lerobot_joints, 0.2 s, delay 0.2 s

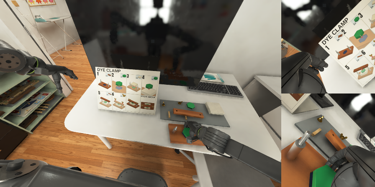R joints 25 68 -56 138 -158 69 -115, 389 -213 44, 0 0 -100, 99 11 0, 47, tips 13 10 105, 18 70 106, 3 70 105, -11 70 102, -23 67 92. L joints 32 118 -26 125 99 -50 26, 403 401 302, 0 0 -100, -100 0 0, 81, tips 13 10 103, 18 -89 104, 3 -90 105, -11 -90 102, -24 -88 86. Torso joints 662. Base. Camera 131 14 584, 69 12 -72, 17 -99 0
{"right_j1.pos": 25.3, "right_j2.pos": 67.8, "right_j3.pos": -56.2, "right_j4.pos": 137.8, "right_j5.pos": -158.0, "right_j6.pos": 68.7, "right_j7.pos": -114.8, "right_grip.pos": 59, "right_thumb_x.pos": 12.8, "right_thumb_y.pos": 10.4, "right_thumb_z.pos": 104.7, "right_index_x.pos": 17.8, "right_index_y.pos": 70.3, "right_index_z.pos": 105.5, "right_middle_x.pos": 3.3, "right_middle_y.pos": 70.4, "right_middle_z.pos": 104.9, "right_ring_x.pos": -10.7, "right_ring_y.pos": 69.8, "right_ring_z.pos": 102.5, "right_little_x.pos": -23.1, "right_little_y.pos": 67.2, "right_little_z.pos": 91.8, "left_j1.pos": 31.9, "left_j2.pos": 118.0, "left_j3.pos": -25.9, "left_j4.pos": 124.9, "left_j5.pos": 99.1, "left_j6.pos": -49.6, "left_j7.pos": 26.2, "left_grip.pos": 100, "left_thumb_x.pos": 12.6, "left_thumb_y.pos": 10.4, "left_thumb_z.pos": 103.3, "left_index_x.pos": 17.7, "left_index_y.pos": -89.0, "left_index_z.pos": 104.3, "left_middle_x.pos": 3.4, "left_middle_y.pos": -89.5, "left_middle_z.pos": 105.2, "left_ring_x.pos": -10.6, "left_ring_y.pos": -90.1, "left_ring_z.pos": 102.1, "left_little_x.pos": -23.7, "left_little_y.pos": -87.9, "left_little_z.pos": 85.7, "t1.pos": 662.2, "forward.pos": 0.0, "left.pos": 0.0, "turn_left.pos": 0.0}

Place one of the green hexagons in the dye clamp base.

{"right_j1.pos": 24.1, "right_j2.pos": 67.4, "right_j3.pos": -57.0, "right_j4.pos": 136.4, "right_j5.pos": -159.7, "right_j6.pos": 67.1, "right_j7.pos": -114.9, "right_grip.pos": 40, "right_thumb_x.pos": 12.3, "right_thumb_y.pos": 25.4, "right_thumb_z.pos": 102.7, "right_index_x.pos": 17.6, "right_index_y.pos": 62.0, "right_index_z.pos": 104.5, "right_middle_x.pos": 3.3, "right_middle_y.pos": 66.0, "right_middle_z.pos": 104.2, "right_ring_x.pos": -10.5, "right_ring_y.pos": 67.1, "right_ring_z.pos": 102.3, "right_little_x.pos": -23.1, "right_little_y.pos": 67.1, "right_little_z.pos": 91.8, "left_j1.pos": 31.9, "left_j2.pos": 118.0, "left_j3.pos": -26.0, "left_j4.pos": 124.9, "left_j5.pos": 99.1, "left_j6.pos": -49.6, "left_j7.pos": 26.2, "left_grip.pos": 100, "left_thumb_x.pos": 12.6, "left_thumb_y.pos": 10.4, "left_thumb_z.pos": 103.3, "left_index_x.pos": 17.7, "left_index_y.pos": -89.0, "left_index_z.pos": 104.3, "left_middle_x.pos": 3.4, "left_middle_y.pos": -89.5, "left_middle_z.pos": 105.2, "left_ring_x.pos": -10.6, "left_ring_y.pos": -90.1, "left_ring_z.pos": 102.1, "left_little_x.pos": -23.7, "left_little_y.pos": -87.9, "left_little_z.pos": 85.7, "t1.pos": 662.2, "forward.pos": -0.1, "left.pos": 0.0, "turn_left.pos": 0.0}
